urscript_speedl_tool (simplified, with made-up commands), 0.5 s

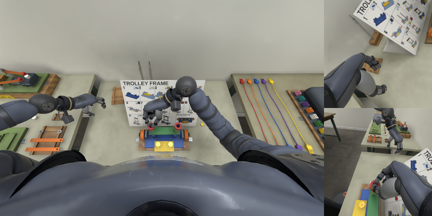R -48 471 161, -14 86 -49, -97 -1 26, 0, tips 17 37 123, 17 58 125, 6 44 74, -10 40 66, -22 39 59. L -350 548 267, 0 100 0, -65 0 -76, 50, tips 15 -14 125, 24 -79 125, 7 -80 125, -10 -40 66, -22 -39 60. Base. Head 0 63. Camera 691, 0 89 45, 100 0 0

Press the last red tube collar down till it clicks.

right: speedl(in_tool([-0.006, 0.000, 0.012, 0.00, 0.00, 0.00]), a=5)
right: rq_move(233)
right: set_thumb([-0.002, 0.000, 0.000])
right: set_index([-0.001, 0.001, -0.001])
right: set_middle([0.000, 0.000, 0.000])
right: set_ring([0.000, 0.000, 0.000])
right: set_little([0.000, 0.000, 0.000])
left: speedl(in_tool([0.000, 0.000, 0.000, 0.00, 0.00, 0.00]), a=5)
left: rq_move(122)
left: set_thumb([0.000, 0.000, 0.000])
left: set_index([0.000, 0.000, 0.000])
left: set_middle([0.000, 0.000, 0.000])
left: set_ring([0.000, 0.000, 0.000])
left: set_little([0.000, 0.000, 0.000])
set_base([0.000, 0.000, 0.000])
set_head([0.00, 0.00])
